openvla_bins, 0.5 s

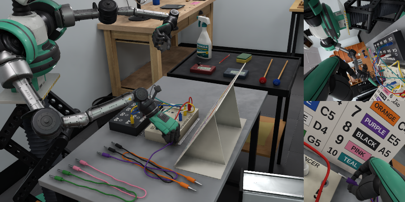R 73 154 1222, 11 85 52, 87 18 -46, 1, tips 17 36 124, 16 59 126, 7 45 63, -10 43 56, -22 42 51. L 58 -248 1506, 27 77 -58, 96 -17 21, 8, tips 15 -30 124, 15 -63 125, 6 -43 74, -10 -40 66, -22 -39 59. Base. Camera 1550, -7 -89 -46

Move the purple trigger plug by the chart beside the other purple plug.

93 117 101 125 84 106 1 128 128 128 128 128 128 128 128 128 128 128 128 128 128 128 128 128 128 128 128 128 23 128 128 128 128 128 128 128 128 128 128 128 128 128 128 128 128 128 128
